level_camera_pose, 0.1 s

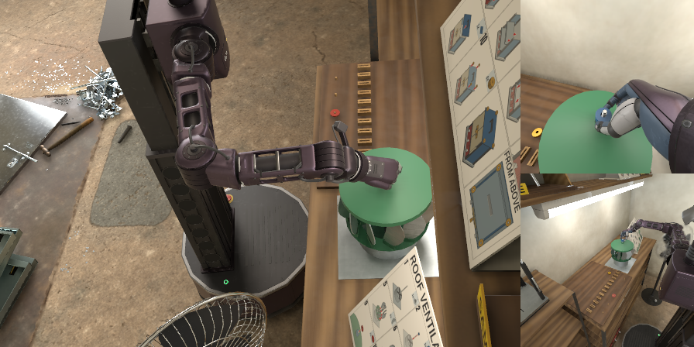R 85 1094 844, 13 86 49, 96 1 -27, 13, tips 12 21 104, 12 56 105, 6 37 54, -8 36 48, -18 35 44. Base. Camera 1356, -14 77 62, 98 18 0
R521774461513586549596501473013t500500500i500500500m500500500r500500500l500500500 B500500500

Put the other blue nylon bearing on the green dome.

R521774461513586549596501473000t500508498i501492498m500501500
